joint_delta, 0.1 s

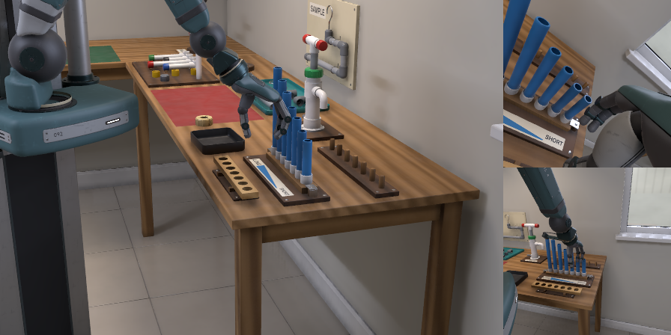R joints -47 17 133 -7 2, 364 348 955, -1 1 -100, 70 72 1, 48, tips 15 15 124, 24 78 125, 6 79 125. Torso joints 651. Base. Camera 1359 -743 1408, -64 68 -34, 73 69 0

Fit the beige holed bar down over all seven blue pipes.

R463495560449527503t500498500i500501500m500501500 B500500500
